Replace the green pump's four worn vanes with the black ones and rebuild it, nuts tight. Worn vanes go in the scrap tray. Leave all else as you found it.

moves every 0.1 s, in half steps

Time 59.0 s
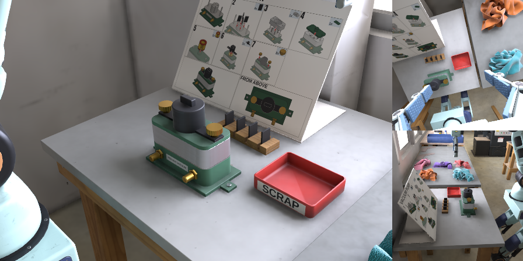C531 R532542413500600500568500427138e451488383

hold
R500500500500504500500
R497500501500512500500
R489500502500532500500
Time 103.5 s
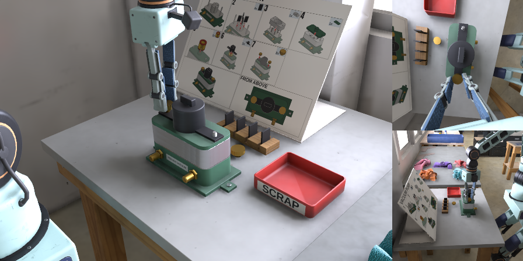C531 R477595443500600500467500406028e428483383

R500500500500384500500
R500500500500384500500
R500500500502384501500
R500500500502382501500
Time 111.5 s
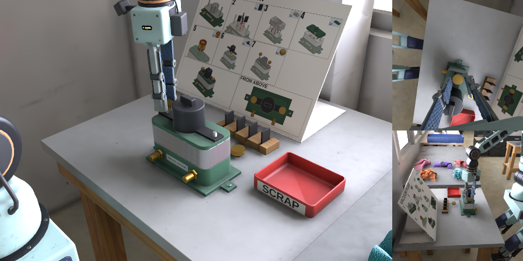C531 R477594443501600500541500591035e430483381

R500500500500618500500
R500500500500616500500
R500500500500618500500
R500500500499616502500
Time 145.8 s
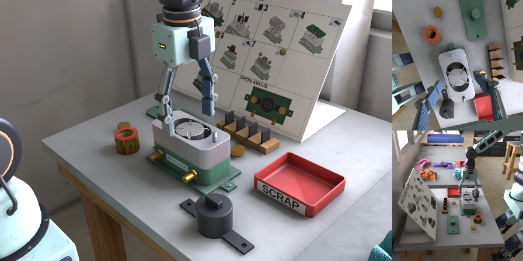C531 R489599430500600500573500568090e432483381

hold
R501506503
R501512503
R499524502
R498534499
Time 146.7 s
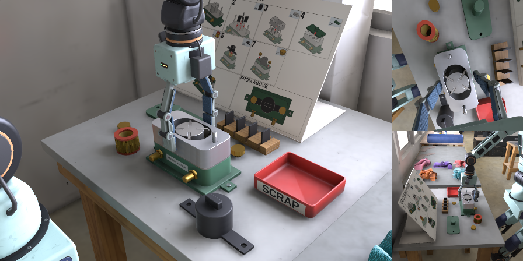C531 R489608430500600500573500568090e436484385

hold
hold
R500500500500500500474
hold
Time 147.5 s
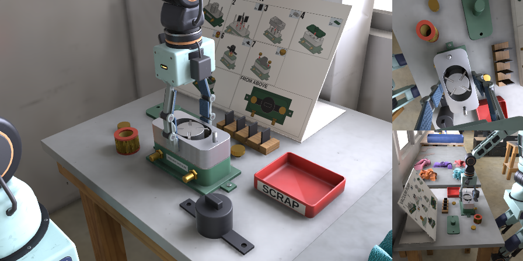C531 R488609431500600500573500568075e436485386

hold
hold
R500490500
R500478500
R501448498
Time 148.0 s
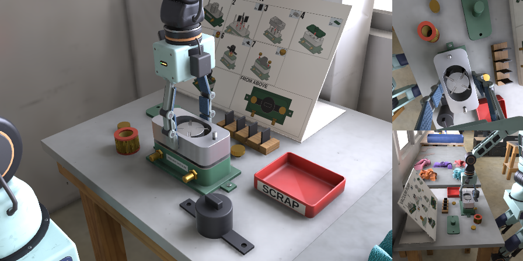C531 R488606430500600499573500568075e435484385

R502422501
R500414507
R496426517
R492454545
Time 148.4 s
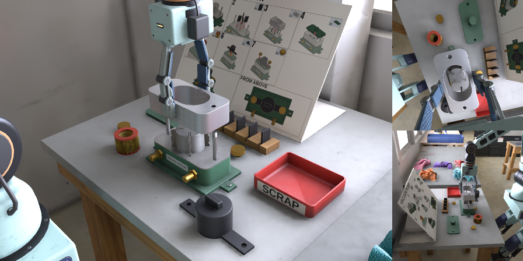C531 R488590433500600500573500568075e431482378

R486478572
R480494599e514514559
R477502614
R474518619
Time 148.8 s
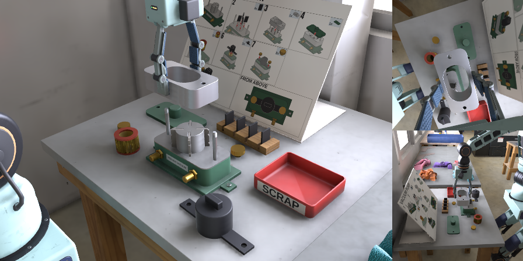C531 R484590455500600499573501568075e433485390

R476538616
R477560607
R480576592
R485582567
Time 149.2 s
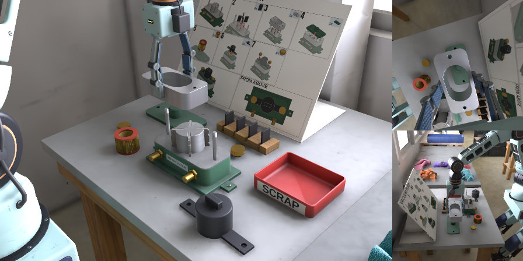C531 R479605478500600499573501568075e438494409

R493578541
R498564518
R499546504
R501524498
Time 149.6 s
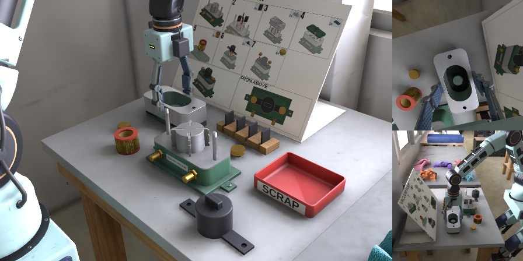C531 R478619481500600500573500568075e441501417

R501514498500500500515
R501504498
hold
hold
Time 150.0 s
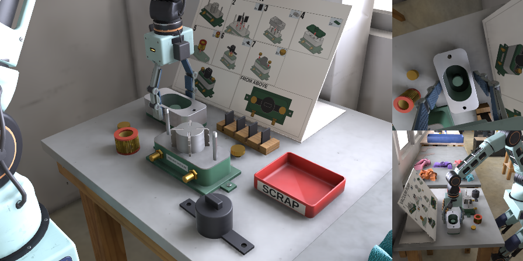C531 R478619481500600500573500568090e441501418

hold
hold
R500492500
R500478500
R501452498e484484485
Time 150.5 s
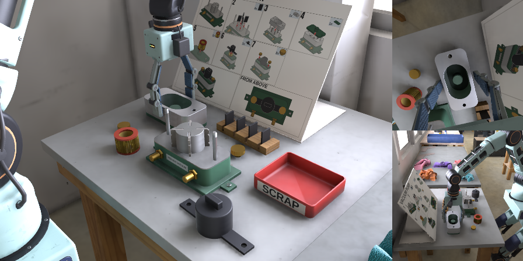C531 R478616481500600500573500568090e441500417

R502428494500498500500
R506412480500490500500
R519412457500482500500
R530424429500470500500
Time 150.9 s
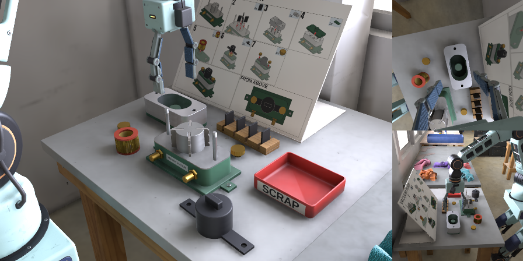C531 R481598475500600501566499575090e438494408

R538442405499458502460
R543468392499454502460
R545490391497452501460
R545498391498450499460
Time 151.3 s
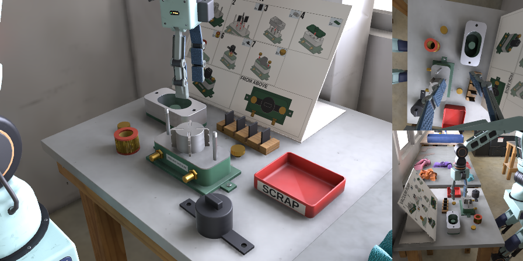C531 R491591451500600500535500594063e438487392

R543500394498454499460
R538504405498460499460
R529510426499466502500
R519522453499478502500
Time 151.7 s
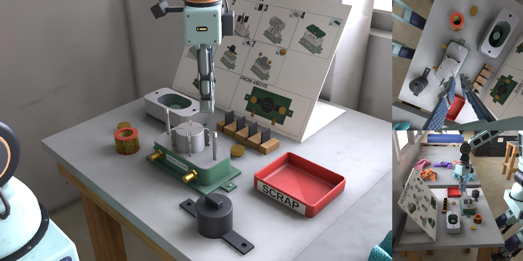C531 R498593432500600501507499600016e437484382

R512532474498488499500
R505530489
R502518497
hold
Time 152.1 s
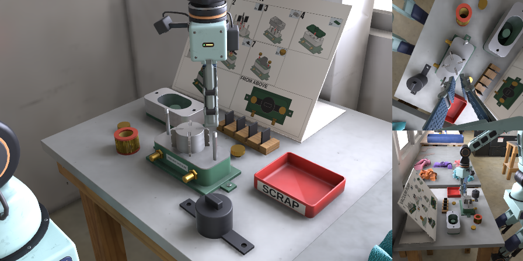C531 R499598430500600500504500600016e438485383

hold
hold
R500500500
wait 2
R500506500
R500512500
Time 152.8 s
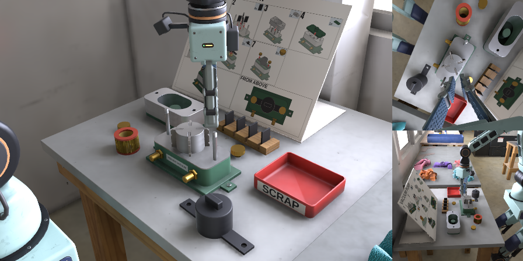C531 R499599430501600500504500600016e439485383

R498524499
R500532500
R500532500
R500526500
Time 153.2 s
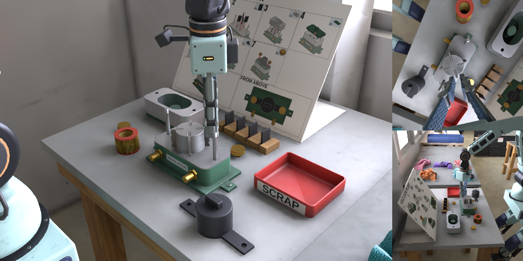C531 R499605430500600500504500600016e441486386

R500516500
R500506500500500500500
R500502500
R500500500500500500483
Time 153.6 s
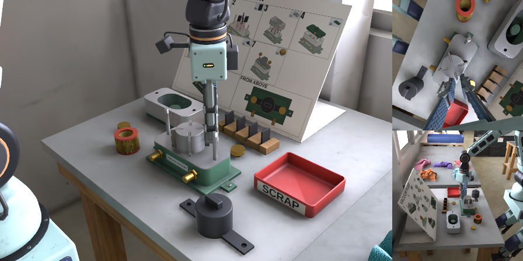C531 R499607430500600500504500600016e442486387

hold
hold
hold
hold
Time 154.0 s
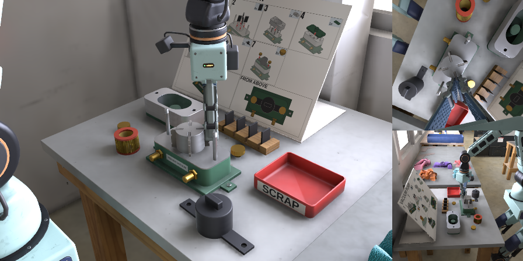C531 R499607430500600500504500600003e442486386

hold
hold
hold
R500492500
R500480500
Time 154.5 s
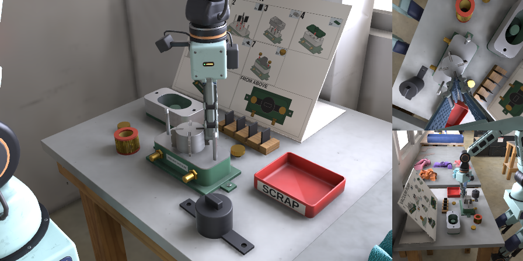C531 R499606430500600500504500600002e442486386

R500456500
R503438499
R508442496498506503500
R521458490497516505500
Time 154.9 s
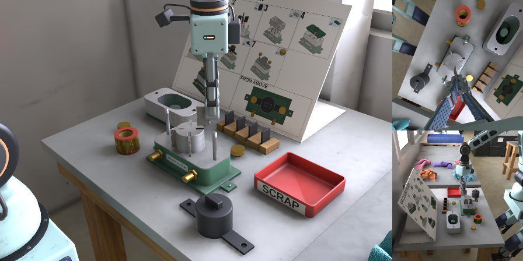C531 R500595429500600500506500600002e438484382

R548480479493534507500
R571496465488554511500e552524541
R592514455484568513500e574538556
R600528451481574511500e590552559
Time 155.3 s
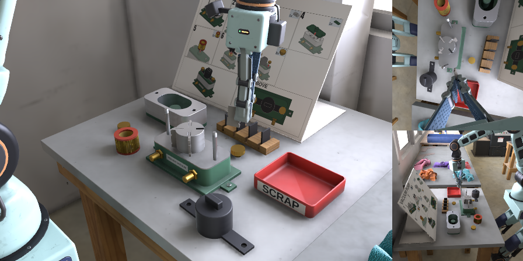C531 R517594421489599492547512587002e449489390

R598552449480572508500e597564556
R586570456480564506500
R564578468483548503500
R543578478488532500500
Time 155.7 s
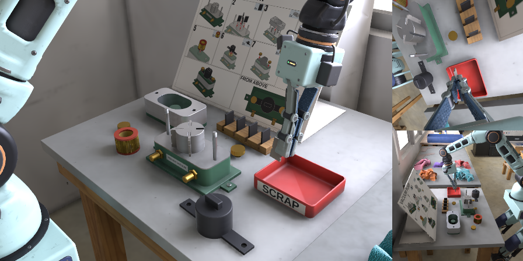C531 R533609412478597486578526557002e469505400

R521564490494516498500
R507546497
R503526499
R500512500501500498510
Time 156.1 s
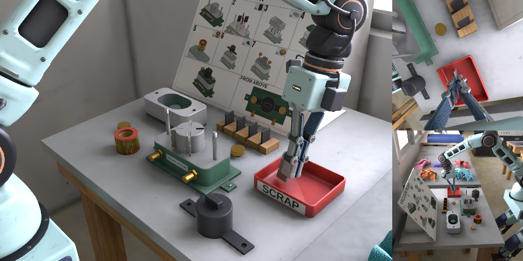C531 R535618411478596485581526553002e475510403

R499504502
hold
hold
hold
hold
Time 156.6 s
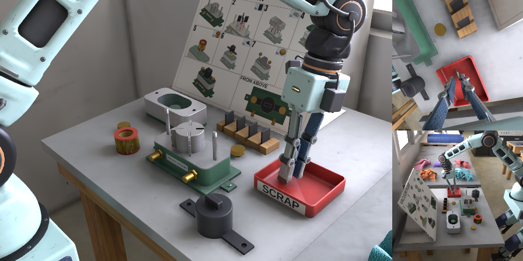C531 R535618412478597486581526553016e475510403

R500490500
R497474501500498500500
R489444502501494498500
R473420509504488498500
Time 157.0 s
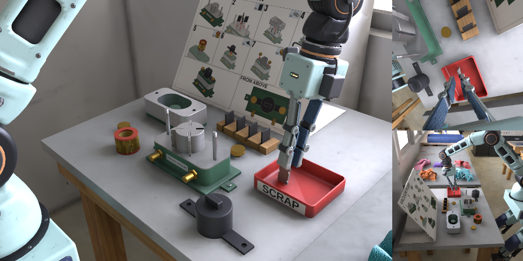C531 R534610412480597486579525556016e472507401

R442406519509474497500
R411408530514458497500
R390430536517448497500
R379458538516444494500
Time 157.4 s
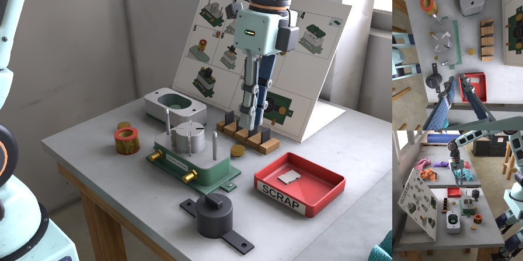C531 R514593419488599491558514580016e452491392

R375482540514442493500
R378496540514442493500
R387502538512444493500
R397504533509450494500
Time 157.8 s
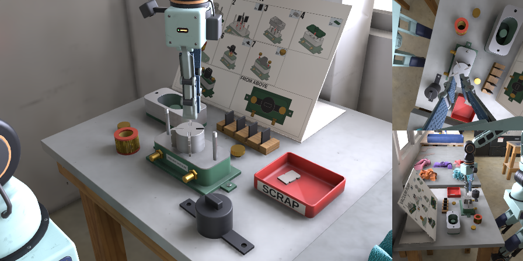C531 R487592427498600497519503598016e432482378

R424520524506464494500
R451534516505478496500
R477530509503488499500
R491520503
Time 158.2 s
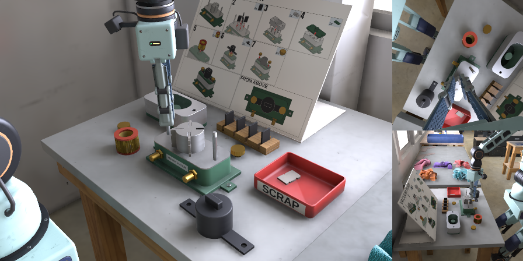C531 R478597431501600500504500600016e427481374

hold
hold
hold
hold
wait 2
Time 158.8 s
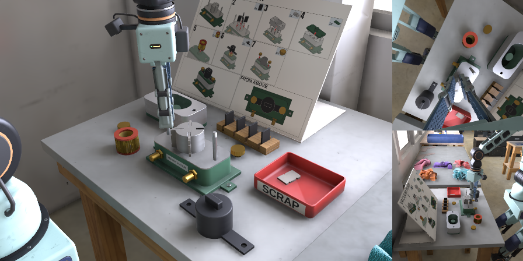C531 R478598431501600500504500600016e428481375

R502506501
R502514501499500502500
R500524500
R500532500
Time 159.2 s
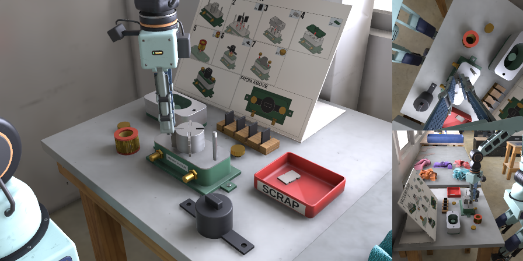C531 R478602431500600499504501600016e429482377

R500534500
R500528500
R498518499
R500508500
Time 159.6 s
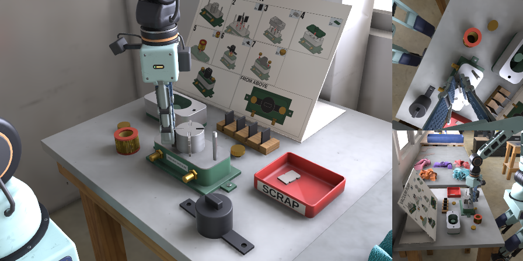C531 R478607431500600499504501600016e432483380

hold
hold
R500500500500500500484
hold
hold
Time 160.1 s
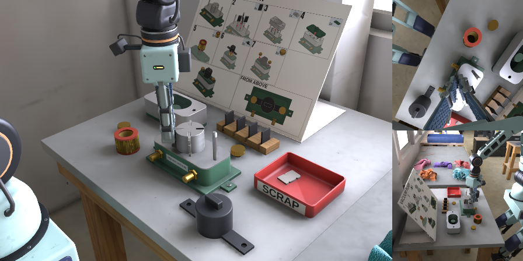C531 R478607431500600499504501600003e432483380

hold
hold
hold
hold
hold
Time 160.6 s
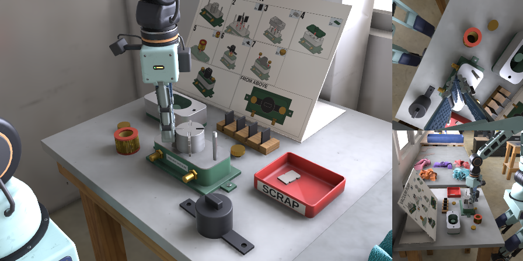C531 R478607431500600499504501600002e432483380

R500490500
R500478500
R500452500
R504430498500502500500
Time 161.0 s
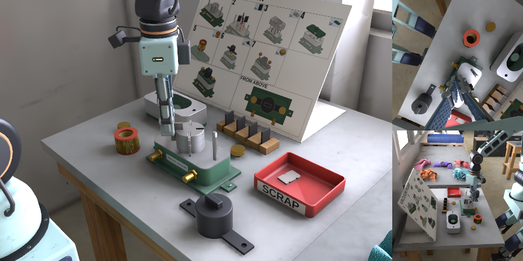C531 R478602431500600500504500600002e430482377

R519424493499508502500
R540434486498516503500
R569460476495530508500
R593484468492540509500
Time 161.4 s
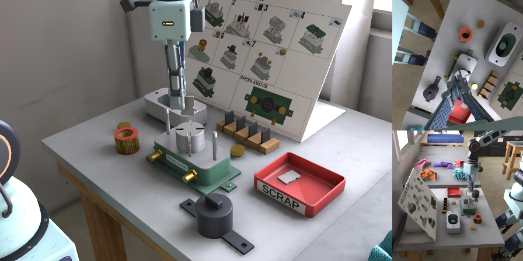C531 R487588427497600498517502599002e429482375

R609498462489546510500
R614506458487550508500e572528562
R615526456487550506500
R614546458485548505500
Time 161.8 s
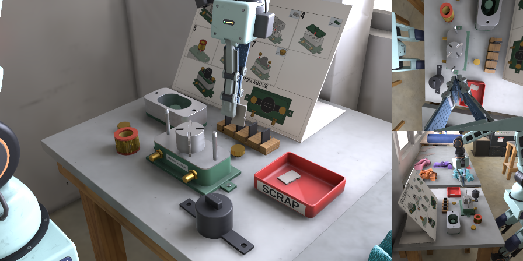C531 R511590418488599492550513586002e446488388

R614568458485548505500
R610582460486546503500
R595586464487540501500
R576582471488532500500
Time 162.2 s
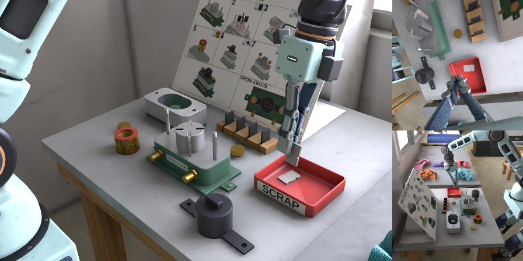C531 R534606410480597487575524562002e470504399

R550568482491522499500
R525552490497512498500
R509532497
R503514499501500498510
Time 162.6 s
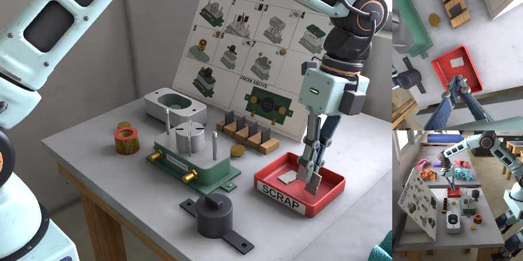C531 R541618407478596486581526552002e479513401

hold
hold
hold
hold
R500502500
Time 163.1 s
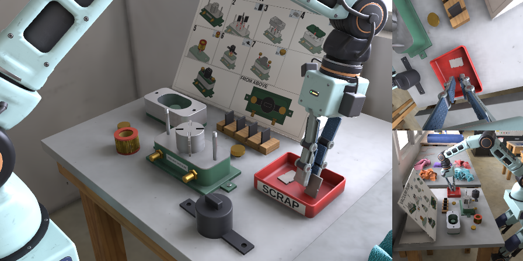C531 R541618407478597486581526553016e479513401

hold
hold
hold
R500492500
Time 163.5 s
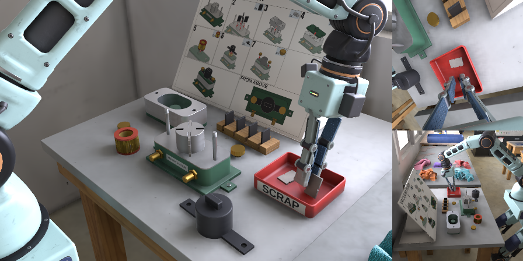C531 R541618407478597486581526553016e479513401

R499478502
R494454506498502499500e480482501
R485432509499506497500e467468500
R463418524502512494500e446450495
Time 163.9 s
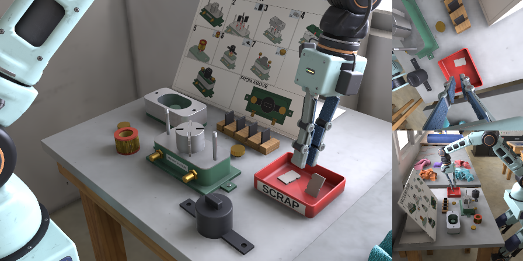C531 R540609408479597486582525551016e474509401

R439416539501520491500
R417434553500526488500
R408456559502530487500
R402478562502532487500
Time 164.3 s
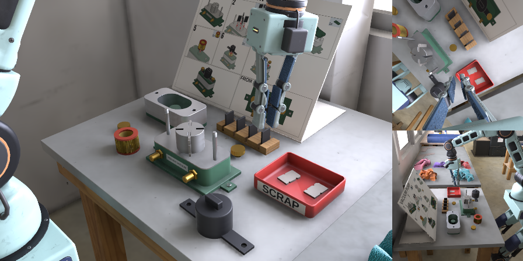C531 R521594420488599491594515532016e455495398

R401494564503534488500
R401500564505534489500
R406500560505532489500
R414500554504528491500
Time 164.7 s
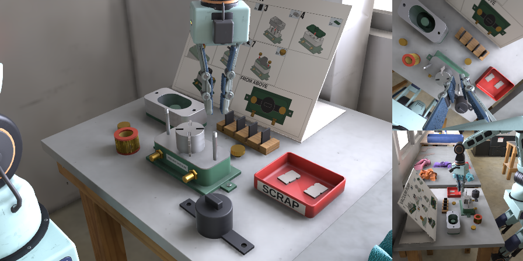C531 R500594434496600496600504509016e438487392

R425502549505526492500
R446512534506518494500
R468520520504510498500
R487520508500506500500
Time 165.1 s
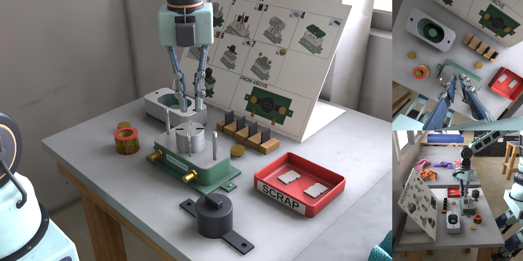C531 R489597441500600499600500497016e432485389

R495516504
hold
hold
hold
hold
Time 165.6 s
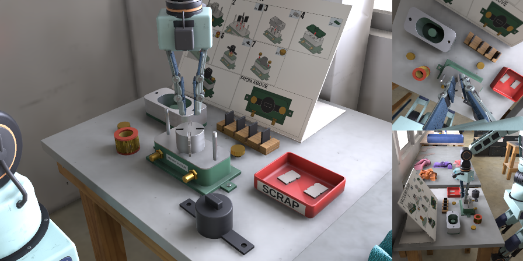C531 R489598441500600499600500496016e432485390

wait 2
R502506501
R502512501503498499500
R500524500
R498532499
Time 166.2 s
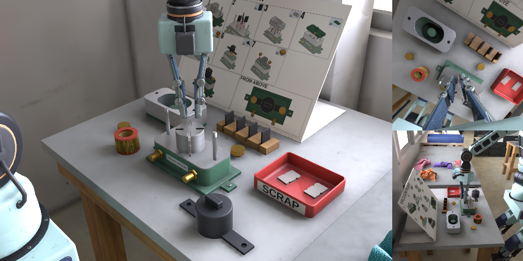C531 R489601441500600500600500497016e433485391

R500534500
R500528500
R500516500
R500508500
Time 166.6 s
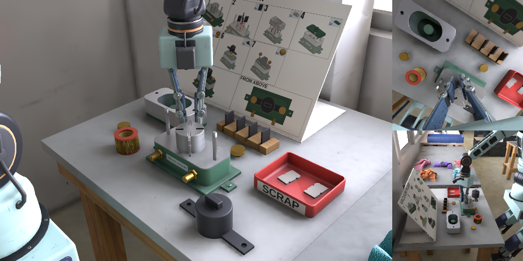C531 R489607441500600500600500497016e435487394

hold
hold
R500498500500500500484
hold
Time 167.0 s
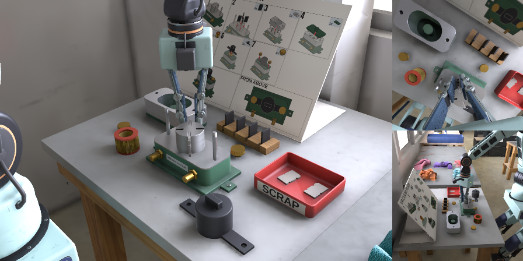C531 R489607441500600500600500497015e435487394

hold
hold
hold
hold
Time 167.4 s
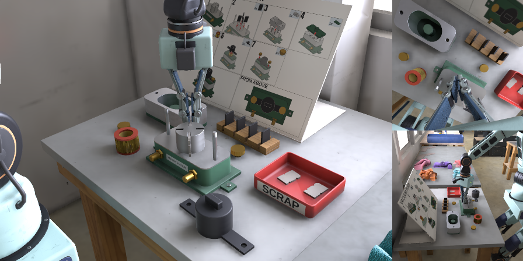C531 R489607441500600500600500497003e435487394

hold
hold
R500492500
R500478500
R500452500
